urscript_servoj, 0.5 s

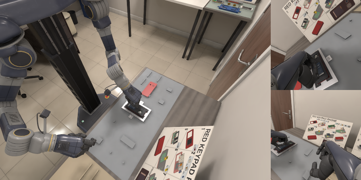R joints -77 -44 94 107 87 -64 -14, 420 -266 137, 7 53 -85, 95 22 21, 16, tips 17 25 106, 17 69 108, 6 43 74, -10 40 66, -21 39 60. L joints -6 12 -35 101 -18 -82 41, 442 17 31, 0 0 -100, -100 -2 0, 0, tips 17 -41 106, 20 -50 107, 7 -45 63, -10 -43 56, -22 -42 51. Torso joints 614. Base. Camera 685 -276 736, -34 45 -82, 81 59 -2
servoj([-1.3412, -0.7627, 1.6329, 1.8644, 1.5104, -1.1233, -0.2440]) # right
rq_move(214) # right
set_thumb([0.017, 0.025, 0.106]) # right
set_index([0.017, 0.069, 0.108]) # right
set_middle([0.006, 0.043, 0.074]) # right
set_ring([-0.010, 0.040, 0.066]) # right
set_little([-0.021, 0.039, 0.060]) # right
servoj([-0.0979, 0.2023, -0.6046, 1.7674, -0.3071, -1.4381, 0.7074]) # left
rq_move(255) # left
set_thumb([0.017, -0.041, 0.106]) # left
set_index([0.020, -0.050, 0.107]) # left
set_middle([0.007, -0.045, 0.063]) # left
set_ring([-0.010, -0.043, 0.056]) # left
set_little([-0.022, -0.042, 0.051]) # left
set_torso([0.614])
set_base([0.000, 0.000, 0.0000])

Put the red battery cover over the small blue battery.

servoj([-1.3392, -0.7627, 1.6322, 1.8639, 1.5118, -1.1250, -0.2438]) # right
rq_move(213) # right
set_middle([0.007, 0.043, 0.073]) # right
set_little([-0.021, 0.039, 0.059]) # right
servoj([-0.1032, 0.2217, -0.6019, 1.7892, -0.2963, -1.4775, 0.6995]) # left
rq_move(254) # left
set_thumb([0.021, -0.059, 0.093]) # left
set_index([0.024, -0.034, 0.094]) # left
set_middle([0.007, -0.046, 0.061]) # left
set_ring([-0.010, -0.044, 0.054]) # left
set_little([-0.022, -0.043, 0.050]) # left
set_base([0.000, 0.000, 0.0001])
